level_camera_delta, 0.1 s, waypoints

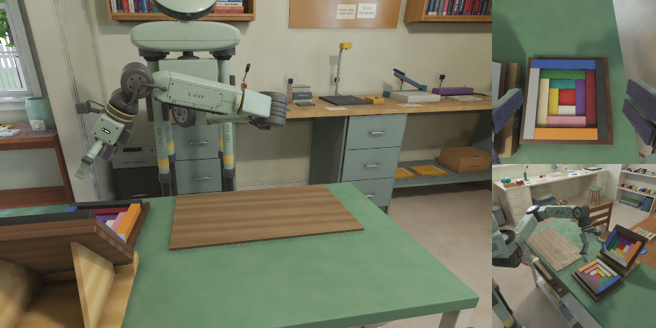R -384 269 665, -57 82 -5, -9 0 100, 120. Camera 450, 0 37 93, 100 1 0

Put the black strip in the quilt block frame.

done
